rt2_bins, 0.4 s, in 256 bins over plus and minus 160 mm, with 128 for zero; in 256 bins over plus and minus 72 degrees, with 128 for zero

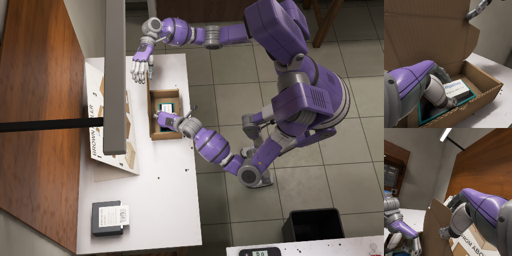R 629 -59 227, 0 71 -71, 47 62 62, 52, tips 15 13 124, 21 80 125, 4 80 125, -12 81 122. L 556 9 30, 0 -58 -81, -98 16 -12, 41, tips 16 -18 125, 24 -75 126, 6 -72 125, -10 -43 56. Base. Camera 554 836 1614, -6 -43 -90, -100 8 3

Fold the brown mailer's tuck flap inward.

0 128 129 127 127 127 129 118 128 129 128 128 128 128 128 128 128 128 127 128 128 128 127 128 128 128 186 128 128 128 128 128 128 128 128 128 128 128 128 128 128 128
